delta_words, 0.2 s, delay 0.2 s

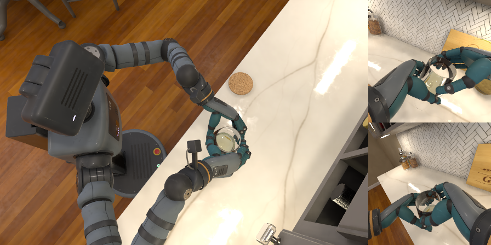R 115 715 156, 13 67 73, 98 0 -18, 69, tips 15 6 125, 20 88 126, 4 92 125, -13 88 122, -27 87 109. L 116 761 164, 3 65 -76, -100 1 -3, 76, tips 15 1 126, 21 -91 125, 4 -89 125, -12 -86 122, -27 -88 109. Camera 984, 0 96 28, 100 0 0

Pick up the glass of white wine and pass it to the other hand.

R left 1 tipaway 0 open 6t500496500i500503500m500504500r500504500l500504500 L right 0 tipaway 0 close 15t500483502i499514500m500504500l500500500
